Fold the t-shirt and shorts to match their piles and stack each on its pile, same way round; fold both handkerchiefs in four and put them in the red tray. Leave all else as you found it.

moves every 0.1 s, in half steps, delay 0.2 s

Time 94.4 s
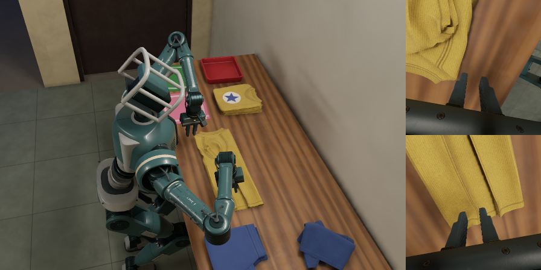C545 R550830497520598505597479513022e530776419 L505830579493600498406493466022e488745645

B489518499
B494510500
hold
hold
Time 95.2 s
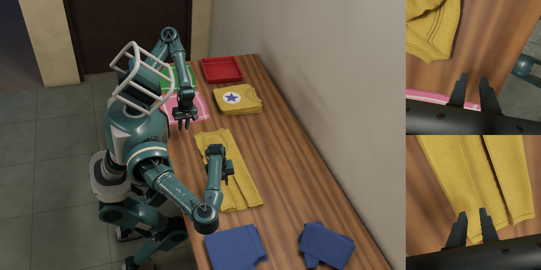C545 R542829505520598505597479513022e521776428 L498830588493600498406493466022e479745654

R494494513500508502500 L510496501500494500503
R491490525500514504500 L518494504500488498500
R488488535502520504503 L523492507500482498500
R483486544501526506500 L529490507502478498500
R480484552501530508504 L533490508502474498500
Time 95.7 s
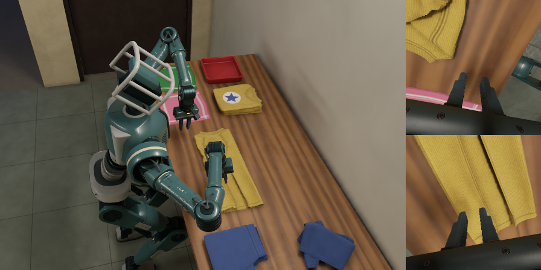C545 R541828508519598504598481507022e524775431 L499829588494600498408494462025e479745655

R480486556501532508500 L537490508502472498500
R479488558501534508500 L539492508500472498504
R477490560503534508500e537478566 L539492508502472496500
R477490560503534508503 L539494510502472496504
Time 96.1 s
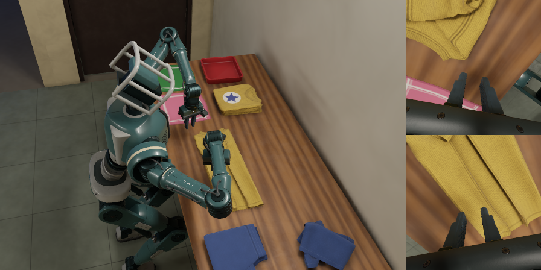C545 R536825519514599501598487483026e536771447 L507827590496600498418495443025e479744654

R477492558503536508500 L539494510502472496500
R477494558501536508500 L539498510500470498500e507492489
R477496560501534508500 L539498508500470498500e508492487
R477498560503534508503 L541498509502472496503
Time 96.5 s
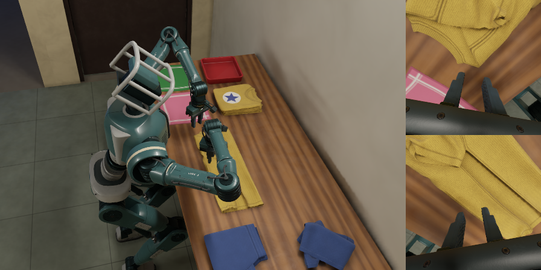C545 R532823530508600500592492462029e541767457 L515825591498600499429498429031e480744653

R479498560503534508500 L541498509502472498500
R479500558501532506500 L539500510500470498500
R479502560500528502500 L539502510498468498500
R479504558500526500503 L539504510498468500503
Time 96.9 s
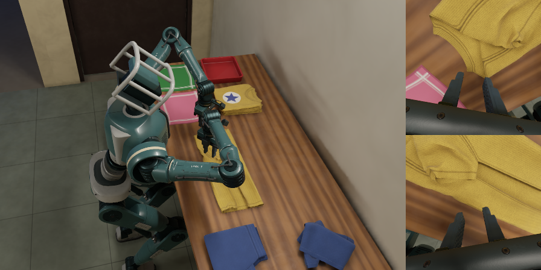C545 R527823545501600499578499437032e545766475 L524825593499600500448499414034e483743650

R481508558500526498500 L539506508498468500500
R481510558500526498500 L539508508498468500500
R481512558498524498500 L539510508498468500500
R481516558498524498503e492492570 L539512510498468500503
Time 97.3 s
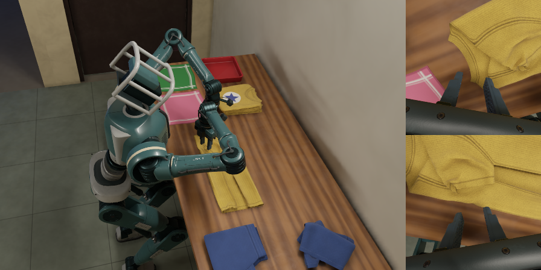C545 R524824555501600499566499425035e546765485 L532826595500600498467498406037e485744649

R481518558498524498500 L539514510498468500500
R481518558500524498500 L539514508498468500500
R482522554500524500500 L537516508498470500500
R482522552500524500503 L535518508498470500503
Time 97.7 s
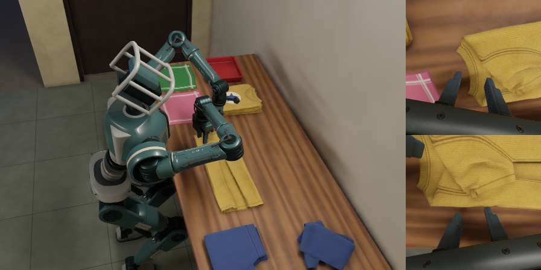C545 R520827568501600497551496414038e545763500 L540828597500600497490497401040e488745647

R485522549500522498500 L531518508498472500500
R485520545500518498500 L529516507500476500500
R488518537500514498500 L525512507500480500500e512518499
R491514529500512500500 L522510504498484500500e510520503
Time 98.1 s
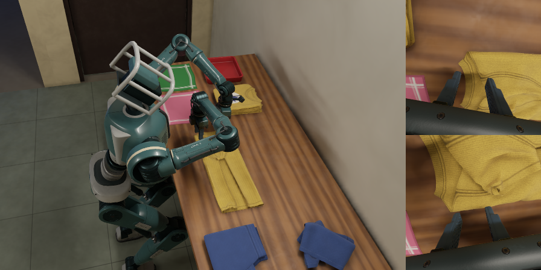C545 R516831579501600496535496407041e542765513 L548832599500600495512495401043e492748645

R494510519500508500500 L516508504498490498500e505518507
R497506512500506500500 L508506501500494498500e504514504
Le502510504
R500500502
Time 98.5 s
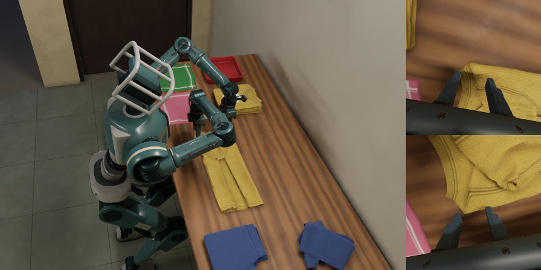C545 R514834586501600495527495404041e539767520 L552834600501600495524494403043e495752645

L500498500500500500500
hold
R500502500 L502502500
R500510500 L502510500
R500520500 L500518498
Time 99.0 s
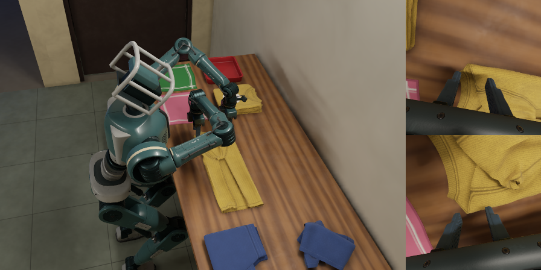C545 R514834586501600495525495403041e539767520 L552835600501600495526495403043e495753646

R500528502 L500526498
R500532502 L500530496
R502530500 L500530498
R502528500 L500526498
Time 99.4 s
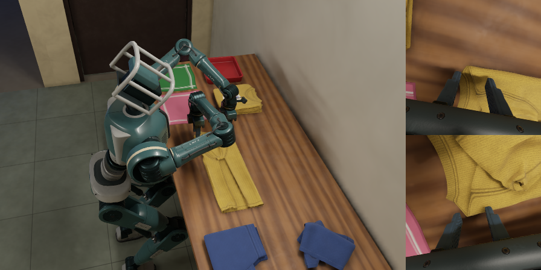C545 R514838587501600495526495403041e539769521 L553838600502600495525495403043e496755645

R500520500 L500520498
R500514500 L500514498
hold
hold
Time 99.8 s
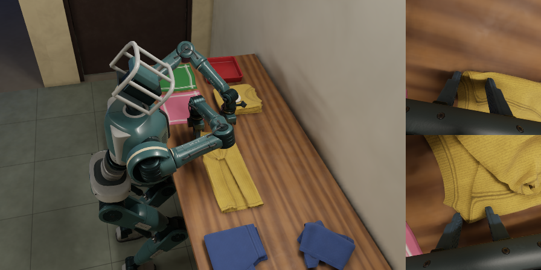C545 R514844587501600495526495403041e539772522 L553843599501600495525495403043e498757645

hold
R500504498498500500495 L500502498498500500494
R500504496496500500490 L500504496496500500490
R503504494 L501504494
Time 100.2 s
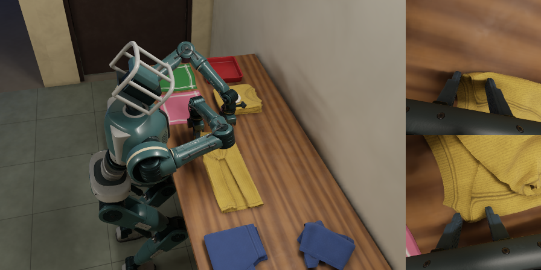C545 R514844587501600495526495403041e539772522 L553844599502600495525495403042e498757645

R503504494498500500492 L501504494500500502490
R503504492 L501504494
R503504494500500500495 L500504496500500500494
R503504494 L501504494
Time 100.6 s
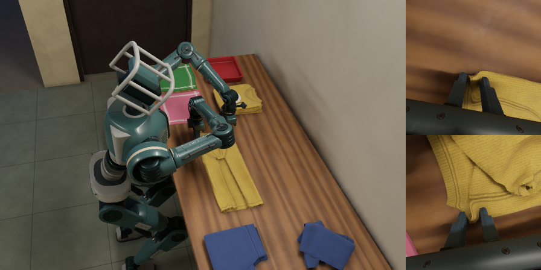C545 R514844585502600493526493404024e539772522 L553844598502600493525493404024e498758644

R503504494500500500493 L503504494500500500493
R503504492 L503504494
R503504494500500500494 L500504496500500502494
R503504492500500500494 L501504492500500502494
